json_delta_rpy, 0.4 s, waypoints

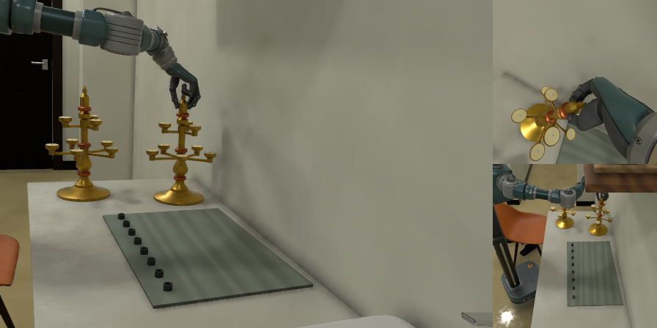R 700 -265 318, 1 1 -100, 83 -56 0, 21, tips 14 28 124, 23 64 125, 6 65 125, -10 40 58, -21 40 53. Base. Camera -601 -1403 495, 81 55 -20, 57 -82 7

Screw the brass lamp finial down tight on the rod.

{"arm": {"position": {"x": 1.2, "y": -1.4, "z": 1.1}, "rotation": {"roll": -0.1, "pitch": 0.9, "yaw": -49.0}, "grip": 0.06, "thumb": {"thumb_x": 3.5, "thumb_y": 21.9, "thumb_z": -6.9}, "index": {"index_x": -1.7, "index_y": -10.2, "index_z": -3.0}, "middle": {"middle_x": -0.3, "middle_y": -8.6, "middle_z": -3.5}, "ring": {"ring_x": 0.1, "ring_y": 1.3, "ring_z": -1.2}, "little": {"little_x": 0.1, "little_y": 0.9, "little_z": -0.9}}, "base": {"forward": 0.1, "left": 0.1, "turn_left": 0.0}}
